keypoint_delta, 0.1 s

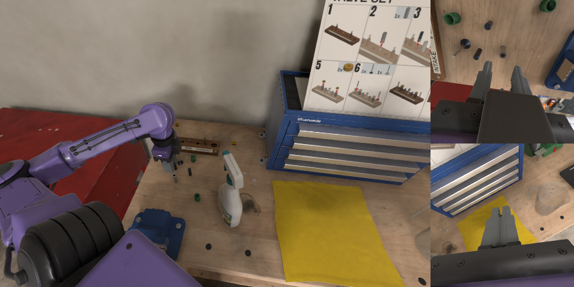R 422 274 129, 38 64 67, 87 1 -50, 4. L -153 557 405, 0 100 0, -15 0 -99, 33. Base. Head 35 48. Camera 1547, 0 74 67, 100 0 0

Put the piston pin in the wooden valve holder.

R500500500504500498496500502 L500505500 B500500500 E499500
